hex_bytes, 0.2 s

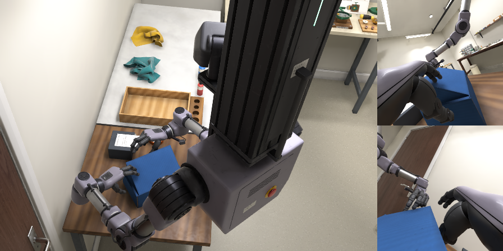R -124 1394 1112, -58 62 -53, -62 -76 -20, 81, tips 15 -2 124, 25 94 125, 5 94 125, -11 40 66, -27 37 59. L -163 1429 980, 55 77 32, -51 61 -61, 80, tips 15 1 124, 25 -94 126, 5 -95 125, -11 -40 66, -27 -38 59. Base. Camera 1562, 4 73 68, 100 -6 0

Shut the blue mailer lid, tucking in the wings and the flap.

7D77EC81680080080027180F7FD7FD8008008008008008008008008008008008007BF8168237D98117F82AC800800800800800800800800800800800800800800800800800800
